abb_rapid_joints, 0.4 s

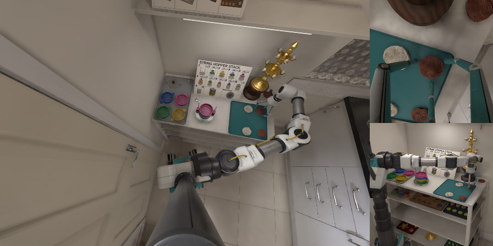R joints 81 86 -94 53 -82 77 -89, 396 -755 26, 0 0 -100, -56 -83 0, 81, tips 0 -47 200, 41 23 200, -41 24 200. Torso joints 379. Base. Camera 48 -23 1017, 33 -5 -94, -17 -99 -1
MoveAbsJ [80.8,85.9,-94.3,53.3,-82.1,77.2,-89.1], vmax, fine, tool0;
g_MoveTo 81.2;
Set_thumb [0.0,-47.1,199.6];
Set_index [40.5,23.2,200.0];
Set_middle [-40.8,23.8,199.9];
Set_torso [379.2];
Set_base [0.0,0.0,0.0];

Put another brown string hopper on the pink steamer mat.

MoveAbsJ [79.5,85.5,-94.8,52.8,-81.1,75.8,-89.4], vmax, fine, tool0;
g_MoveTo 81.4;
Set_index [40.4,23.3,200.0];
Set_middle [-40.7,23.9,199.9];
Set_base [0.0,-0.1,0.0];
